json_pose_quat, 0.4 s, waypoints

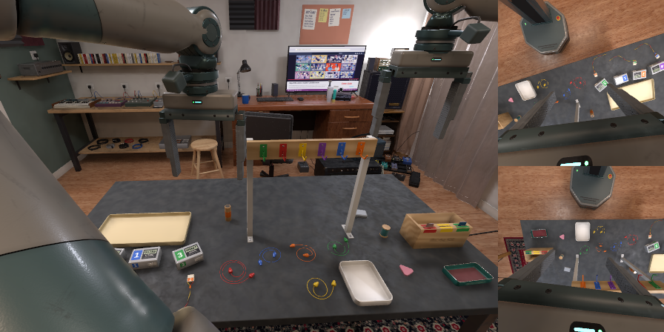R 618 -49 481, 0 0 -100, 0 100 0, 128. L 501 386 419, 0 0 -100, 0 100 0, 128. Camera 60 250 670, 88 10 -47, 11 -99 0
{"right": {"position": [0.618, -0.049, 0.481], "rotation": [0.001, 0.000, -1.000, 0.001], "gripper": 0.128}, "left": {"position": [0.501, 0.386, 0.419], "rotation": [0.001, 0.000, -1.000, 0.001], "gripper": 0.128}}

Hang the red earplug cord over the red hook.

{"right": {"position": [0.618, -0.049, 0.436], "rotation": [0.000, 0.000, -1.000, 0.001]}, "left": {"position": [0.500, 0.386, 0.374], "rotation": [0.000, 0.000, -1.000, 0.001]}}
